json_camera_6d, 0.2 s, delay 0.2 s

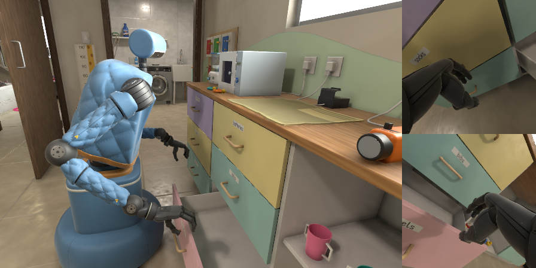R -63 363 849, 48 84 26, 87 -48 -3, 49, tips 17 14 123, 27 79 124, 6 79 124, -16 80 121. L -127 154 1433, 11 92 38, -90 25 -36, 49, tips 17 -14 124, 27 -79 125, 6 -79 124, -16 -80 121. Camera 1021, 3 -94 -33
{"right": {"position": [-0.063, 0.363, 0.849], "rotation": [-0.099, -0.246, 0.964, 0.874, -0.484, -0.034], "gripper": 0.049, "thumb": [0.017, 0.014, 0.123], "index": [0.027, 0.079, 0.124], "middle": [0.006, 0.079, 0.124], "ring": [-0.016, 0.080, 0.121]}, "left": {"position": [-0.127, 0.154, 1.433], "rotation": [0.430, 0.297, -0.852, -0.896, 0.254, -0.364], "gripper": 0.049, "thumb": [0.017, -0.014, 0.124], "index": [0.027, -0.079, 0.125], "middle": [0.006, -0.079, 0.124], "ring": [-0.016, -0.080, 0.121]}}

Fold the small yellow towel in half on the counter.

{"right": {"position": [-0.014, 0.329, 0.782], "rotation": [0.083, -0.180, 0.980, 0.928, -0.345, -0.142], "gripper": 0.049, "thumb": [0.017, 0.014, 0.123], "index": [0.026, 0.079, 0.124], "middle": [0.006, 0.079, 0.124], "ring": [-0.016, 0.080, 0.121]}, "left": {"position": [-0.085, 0.149, 1.347], "rotation": [0.393, 0.283, -0.875, -0.888, 0.363, -0.281], "gripper": 0.049, "thumb": [0.017, -0.013, 0.124], "index": [0.026, -0.080, 0.125], "middle": [0.006, -0.079, 0.125], "ring": [-0.016, -0.080, 0.121]}}
